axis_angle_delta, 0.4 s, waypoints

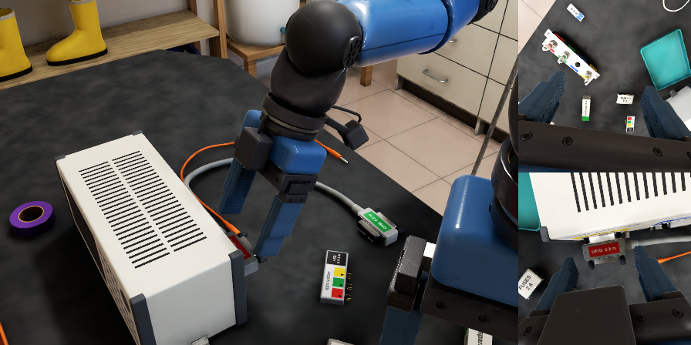R 489 -240 94, 40 -11 -91, -27 -96 0, 73. L 614 65 240, 3 -1 -100, 32 -95 2, 94. Camera 808 83 513, -58 -55 -61, -68 74 -2

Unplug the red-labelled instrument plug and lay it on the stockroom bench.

right position: 0.9 -0.3 -2.0; rotation: -0.39 -0.50 0.77 0.4
left position: 0.0 0.0 0.0
